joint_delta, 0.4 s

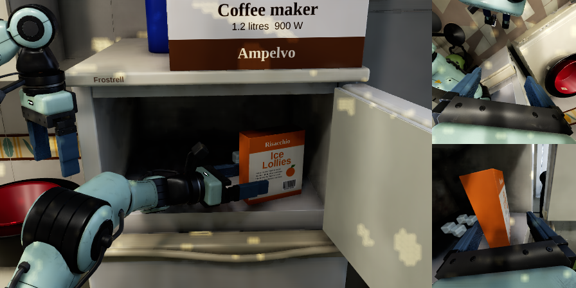R joints -40 44 -14 77 -116 55 -62, 636 -19 66, 94 -32 -7, -32 -95 0, 94. L joints -41 5 -1 68 -21 113 32, 273 117 183, 0 0 -100, 0 100 0, 94. Torso joints 320. Camera -8 -549 455, 67 66 -35, 70 -72 -1

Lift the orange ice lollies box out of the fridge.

R501504500490509502491500
